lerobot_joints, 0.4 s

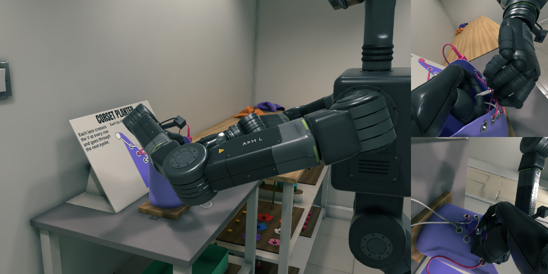R joints 61 40 -76 122 18 -41 -22, 492 -6 137, 89 10 -45, -11 99 0, 7, tips 17 30 107, 18 62 108, 7 43 70, -10 40 61, -22 40 55. L joints 71 19 -60 69 105 -74 -43, 515 -12 127, -21 -22 -95, -9 97 -21, 0, tips 17 -35 106, 19 -52 108, 6 -45 63, -10 -43 56, -22 -41 51. Torso joints 272. Base. Camera 13 965 500, 39 -89 -25, -92 -40 1
{"right_j1.pos": 61.2, "right_j2.pos": 39.8, "right_j3.pos": -76.0, "right_j4.pos": 121.8, "right_j5.pos": 17.8, "right_j6.pos": -41.1, "right_j7.pos": -21.6, "right_grip.pos": 8, "right_thumb_x.pos": 17.4, "right_thumb_y.pos": 30.0, "right_thumb_z.pos": 106.8, "right_index_x.pos": 18.1, "right_index_y.pos": 62.1, "right_index_z.pos": 108.1, "right_middle_x.pos": 6.6, "right_middle_y.pos": 42.8, "right_middle_z.pos": 70.0, "right_ring_x.pos": -9.7, "right_ring_y.pos": 40.0, "right_ring_z.pos": 61.2, "right_little_x.pos": -21.6, "right_little_y.pos": 40.0, "right_little_z.pos": 55.5, "left_j1.pos": 70.9, "left_j2.pos": 19.4, "left_j3.pos": -60.2, "left_j4.pos": 68.7, "left_j5.pos": 104.5, "left_j6.pos": -73.5, "left_j7.pos": -42.6, "left_grip.pos": 0, "left_thumb_x.pos": 17.0, "left_thumb_y.pos": -34.9, "left_thumb_z.pos": 106.2, "left_index_x.pos": 19.0, "left_index_y.pos": -51.6, "left_index_z.pos": 108.2, "left_middle_x.pos": 6.4, "left_middle_y.pos": -45.0, "left_middle_z.pos": 62.5, "left_ring_x.pos": -9.8, "left_ring_y.pos": -42.6, "left_ring_z.pos": 55.8, "left_little_x.pos": -21.6, "left_little_y.pos": -41.4, "left_little_z.pos": 50.7, "t1.pos": 272.1, "forward.pos": 0.0, "left.pos": 0.0, "turn_left.pos": 0.0}

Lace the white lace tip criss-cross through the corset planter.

{"right_j1.pos": 61.2, "right_j2.pos": 41.5, "right_j3.pos": -75.3, "right_j4.pos": 126.3, "right_j5.pos": 17.9, "right_j6.pos": -43.8, "right_j7.pos": -20.8, "right_grip.pos": 7, "right_thumb_x.pos": 17.4, "right_thumb_y.pos": 31.5, "right_thumb_z.pos": 107.0, "right_index_x.pos": 18.1, "right_index_y.pos": 62.4, "right_index_z.pos": 108.1, "right_middle_x.pos": 6.6, "right_middle_y.pos": 43.8, "right_middle_z.pos": 74.0, "right_ring_x.pos": -9.7, "right_ring_y.pos": 39.9, "right_ring_z.pos": 64.4, "right_little_x.pos": -20.5, "right_little_y.pos": 38.7, "right_little_z.pos": 59.1, "left_j1.pos": 70.9, "left_j2.pos": 19.4, "left_j3.pos": -60.2, "left_j4.pos": 68.8, "left_j5.pos": 104.5, "left_j6.pos": -73.5, "left_j7.pos": -42.6, "left_grip.pos": 0, "left_thumb_x.pos": 17.7, "left_thumb_y.pos": -39.7, "left_thumb_z.pos": 104.2, "left_index_x.pos": 19.8, "left_index_y.pos": -45.9, "left_index_z.pos": 105.0, "left_middle_x.pos": 6.4, "left_middle_y.pos": -45.1, "left_middle_z.pos": 62.3, "left_ring_x.pos": -9.9, "left_ring_y.pos": -43.1, "left_ring_z.pos": 55.6, "left_little_x.pos": -20.9, "left_little_y.pos": -40.5, "left_little_z.pos": 51.3, "t1.pos": 272.1, "forward.pos": 0.0, "left.pos": 0.0, "turn_left.pos": 0.0}
